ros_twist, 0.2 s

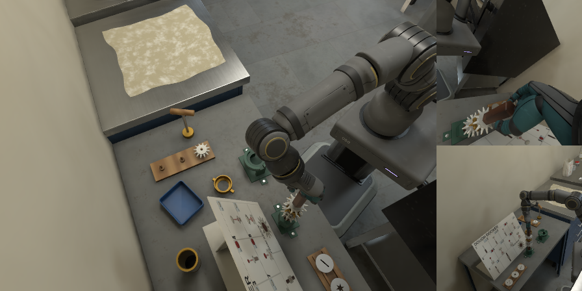R 485 -23 262, 0 -1 -100, -26 97 -1, 22, tips 12 15 105, 13 63 105, 5 36 62. Camera 741 7 888, -29 -37 -88, -72 70 -5

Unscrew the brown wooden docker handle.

twist: {linear: {x: 0.000, y: 0.002, z: 0.000}, angular: {x: -0.02, y: -0.01, z: -2.08}}
gripper: {position: 0.022}
thumb: {thumb_x: 0.000, thumb_y: 0.000, thumb_z: 0.000}
index: {index_x: 0.000, index_y: 0.000, index_z: 0.000}
middle: {middle_x: 0.000, middle_y: 0.000, middle_z: 0.000}
